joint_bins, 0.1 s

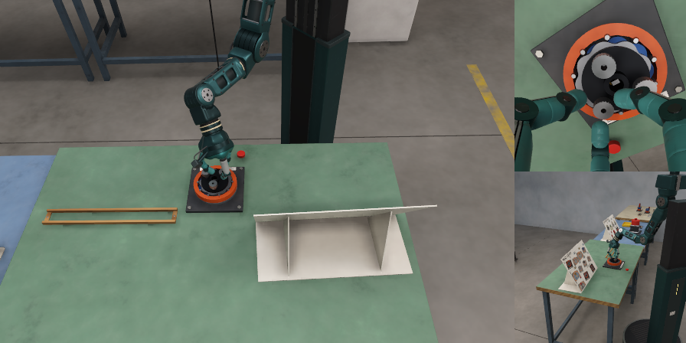R joints -17 16 79 35 -76 117, 470 186 902, 0 0 -100, -21 -98 0, 32, tips 0 -24 152, 21 12 153, -21 12 152. Torso joints 825. Base. Camera 882 886 1859, -40 -50 -77, -75 66 -4

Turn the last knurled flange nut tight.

129 137 114 132 119 108 55 128 128 128 128 128 128 128 128 128 128 128 128 128
